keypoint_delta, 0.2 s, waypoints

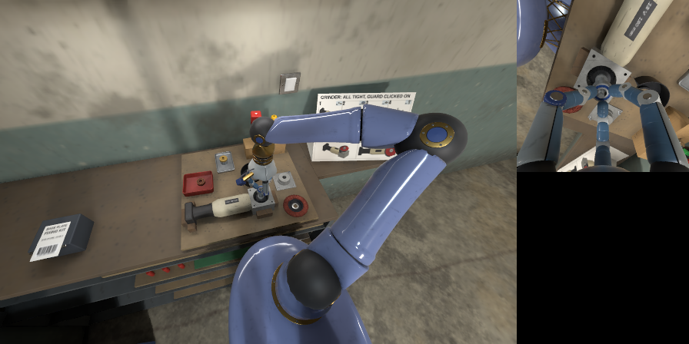R 12 571 385, -1 100 0, -23 0 97, 20, tips 0 -18 145, 17 8 145, -14 8 145. Base. Head -14 52. Camera 695, 0 78 62, 100 0 0

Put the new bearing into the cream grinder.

R500500500497501514504500486t500499499i497500498m502499498 B500500500 E499500
